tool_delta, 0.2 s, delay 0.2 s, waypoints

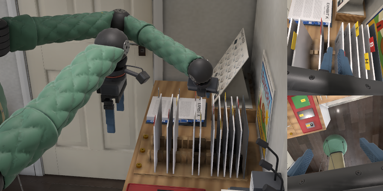R -90 594 1034, 0 100 0, -15 0 -99, 110. L 225 787 1537, 18 77 62, 95 1 -30, 13. Base. Camera 1081, -1 46 89, 100 2 0

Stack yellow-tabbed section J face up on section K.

R500501500500500500500 L463551487509500487500 B500500500
